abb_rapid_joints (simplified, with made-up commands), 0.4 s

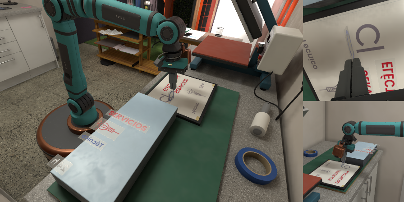R joints 18 0 96 0 74 -88, 669 -197 90, 17 -6 -98, -93 33 -18, 0. Camera 651 -794 474, -9 77 -63, 99 16 5
MoveAbsJ [17.8,0.0,95.9,-0.4,73.5,-88.0], v10, fine, tool0;
g_MoveTo 0.0;

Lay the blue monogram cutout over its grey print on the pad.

MoveAbsJ [17.6,-2.6,101.4,-0.4,70.8,-87.8], v100, fine, tool0;
